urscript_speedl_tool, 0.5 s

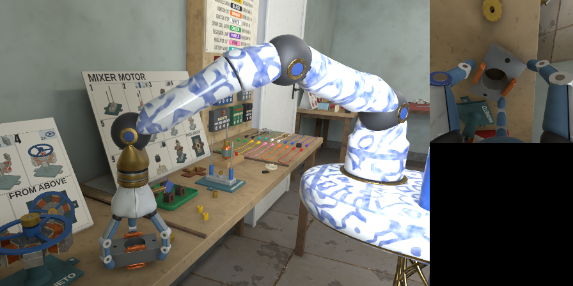R -155 378 570, -1 100 1, 33 1 -94, 100, tips 0 -58 147, 50 29 147, -50 29 147. Base. Camera 412, 1 25 97, 100 -3 0

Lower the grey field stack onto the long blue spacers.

speedl(in_tool([0.000, 0.000, 0.001, 0.00, 0.00, 0.00]), a=5)
rq_move(119)
set_thumb([0.000, 0.026, 0.000])
set_index([-0.022, -0.013, 0.000])
set_middle([0.022, -0.013, 0.000])
set_base([0.000, 0.000, 0.000])
